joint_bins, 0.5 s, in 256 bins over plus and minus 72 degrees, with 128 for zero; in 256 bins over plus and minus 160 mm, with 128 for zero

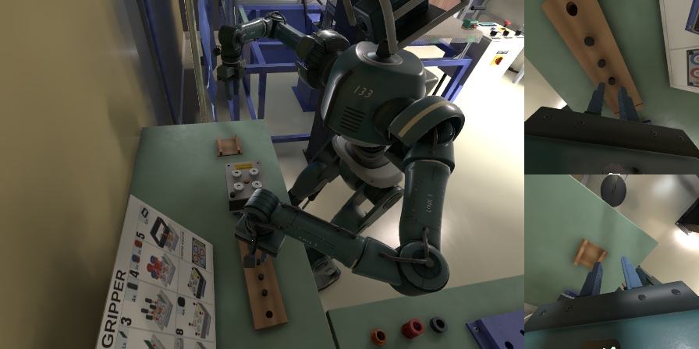R joints 119 89 -109 127 -83 98 96, 317 -370 182, -1 1 -100, -85 -52 0, 34. L joints 70 47 -75 100 77 -93 -91, 468 218 73, 0 0 -100, 62 -79 0, 24. Torso joints 365. Base. Camera 620 505 728, -31 -61 -73, -91 41 4

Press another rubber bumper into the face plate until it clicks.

128 128 128 128 128 128 128 79 122 127 125 125 122 135 127 56 128 128 128 128
